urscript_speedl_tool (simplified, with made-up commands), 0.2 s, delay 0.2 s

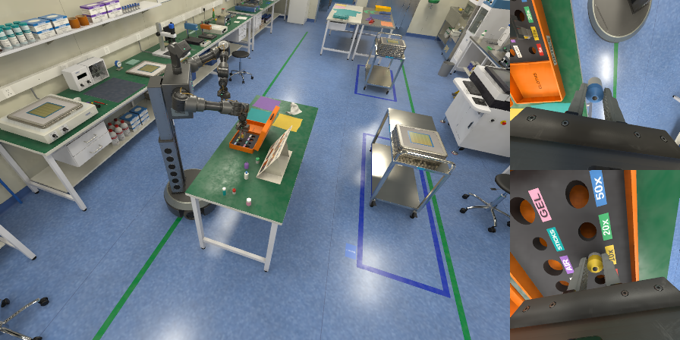R -41 1331 1808, 0 100 0, -94 0 34, 26. L -214 1135 1998, 0 100 0, -80 0 59, 29. Base. Camera 1377, 4 69 72, 100 -5 0

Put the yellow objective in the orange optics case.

right: speedl(in_tool([0.000, 0.000, 0.000, 0.00, 0.00, 0.00]), a=5)
right: rq_move(163)
left: speedl(in_tool([0.000, 0.000, 0.000, 0.00, 0.00, 0.00]), a=5)
left: rq_move(195)
set_base([0.000, 0.000, 0.00])
